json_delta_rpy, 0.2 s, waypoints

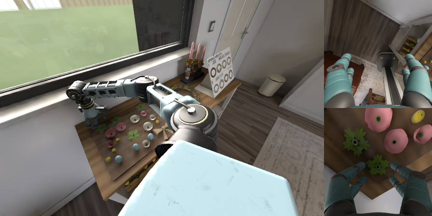R 570 -294 70, 0 0 -100, -41 91 0, 52, tips 19 -35 131, 19 34 131, -19 34 131, -19 -34 131. L 543 199 283, 0 0 -100, 0 -100 0, 112, tips 19 66 131, 19 -66 131, -19 -66 131, -19 66 131. Base. Head -67 45. Camera 86 -75 582, 27 -65 -71, -92 -39 0

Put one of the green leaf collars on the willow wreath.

{"right": {"position": {"x": -0.6, "y": -1.1, "z": -32.7}, "rotation": {"roll": 0.0, "pitch": 0.1, "yaw": 0.9}, "grip": 0.50, "thumb": {"thumb_x": 0.0, "thumb_y": -1.7, "thumb_z": 0.0}, "index": {"index_x": 0.0, "index_y": 2.0, "index_z": 0.0}, "middle": {"middle_x": 0.0, "middle_y": 2.1, "middle_z": 0.0}, "ring": {"ring_x": 0.0, "ring_y": -2.1, "ring_z": 0.0}}, "left": {"position": {"x": 0.1, "y": 0.0, "z": -0.1}, "rotation": {"roll": 0.0, "pitch": -0.1, "yaw": 0.0}}, "base": {"forward": 0.0, "left": 0.2, "turn_left": 0.0}}
